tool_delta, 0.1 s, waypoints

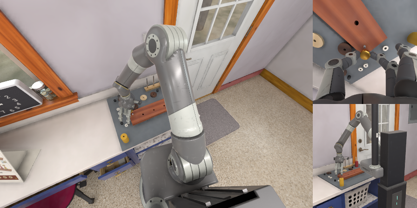R -192 784 479, 0 100 0, -34 0 -94, 25, tips 0 -25 176, 30 94 177, 0 24 178, -30 95 176. Base. Head -15 56. Camera 1661, 0 82 57, 100 0 0

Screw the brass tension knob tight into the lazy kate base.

R503499503500500500486t500511496i500500500m500483494r500500500 B500500500 E501500
